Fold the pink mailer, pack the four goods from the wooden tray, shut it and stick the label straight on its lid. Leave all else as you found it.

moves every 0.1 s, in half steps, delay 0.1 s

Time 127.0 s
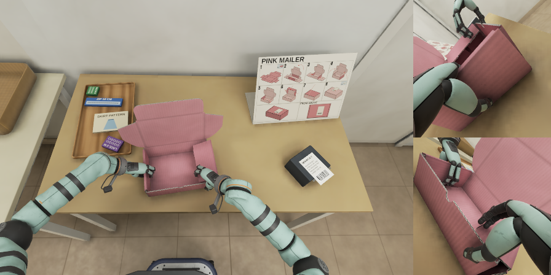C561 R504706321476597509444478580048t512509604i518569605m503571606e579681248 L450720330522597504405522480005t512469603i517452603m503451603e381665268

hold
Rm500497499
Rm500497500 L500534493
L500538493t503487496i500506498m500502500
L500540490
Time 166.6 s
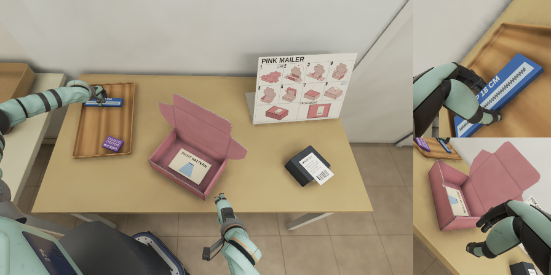C561 R518683290497598520487480597030t512518605i518561605m504561605e536662188 L387719423500600500500500400043t512491605i518436606m504436606e347647343

Lt501484498i500508499
L500492497i500509499m500506499
L500484497i500510498m500507498
L499472498
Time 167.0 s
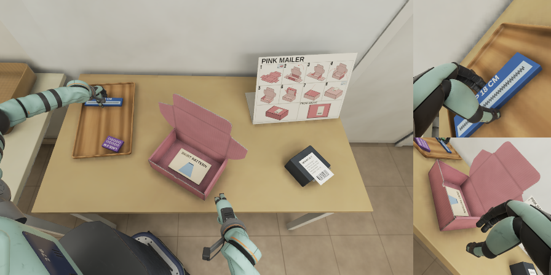C561 R518683290497598520487480597030t512518605i518561605m504561605e536662188 L387719423500600500499500400040t513488605i518436606m503436606e346646343

L499458498
L500448497
L500444497
L500454497
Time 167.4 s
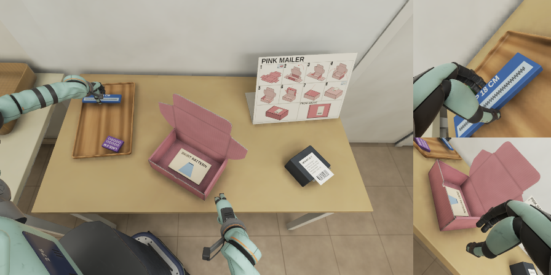C561 R518683290497598520487480597030t512518605i518561605m504561605e536662188 L387710423500600500500500400039t513489605i518437605m503437605e344640343

L500476497
L499492498
hold
hold
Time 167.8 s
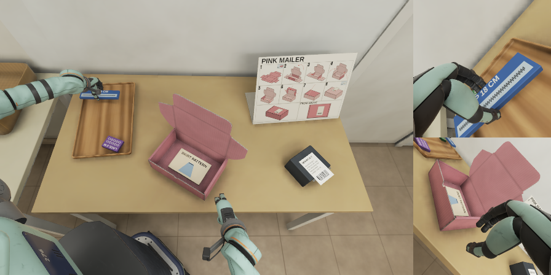C561 R518683290497598520487480597030t512518605i518561605m504561605e536662188 L387706423500600500500500400039t513489605i518437605m503437605e343639343

L525462472500506500500
L551430448500512500500
L564430434500516500500
L569448428500518500500
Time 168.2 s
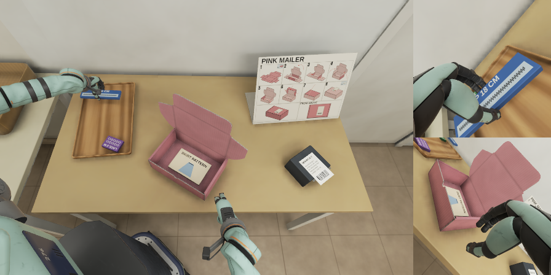C561 R518683290497598520487480597030t512518605i518561605m504561605e536662188 L394697416500600500494500400039t513489605i518437605m503437605e340632343

L574470425500522500500e502484503
L579486421500524500500e506494505
L579494418499524498500e513510508
L578496417497524500500
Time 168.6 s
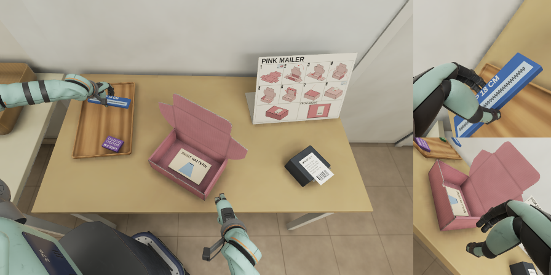C561 R518684290497598520487480597030t512518605i518561605m504561605e536662188 L411692400499600501477501403039t513489605i518437605m503437605e341630343

L578496417497526500500
L579496418499526498500
L582496422500524500500
L584496425500522500500
